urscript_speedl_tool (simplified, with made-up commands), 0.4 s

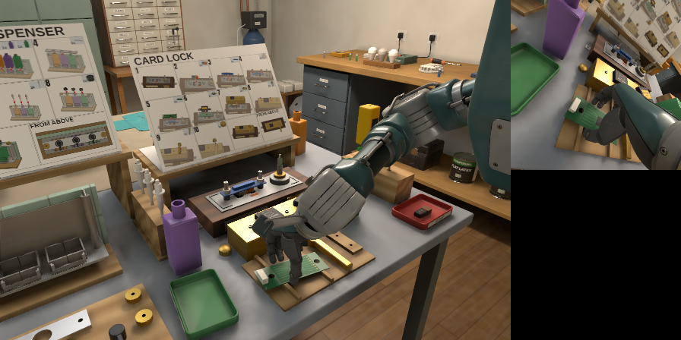R 49 457 524, 0 100 -1, -40 1 92, 51, tips 15 13 125, 24 80 126, 6 80 125, -10 40 66, -21 39 60. Camera 1288, -1 44 90, 100 1 0

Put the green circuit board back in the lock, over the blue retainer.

speedl(in_tool([-0.001, -0.001, 0.001, 0.00, 0.00, 0.00]), a=5)
rq_move(164)
set_thumb([0.001, 0.028, 0.000])
set_index([0.000, -0.030, 0.000])
set_middle([-0.001, -0.028, 0.000])
set_ring([0.000, 0.000, 0.000])
set_little([0.000, 0.000, 0.000])
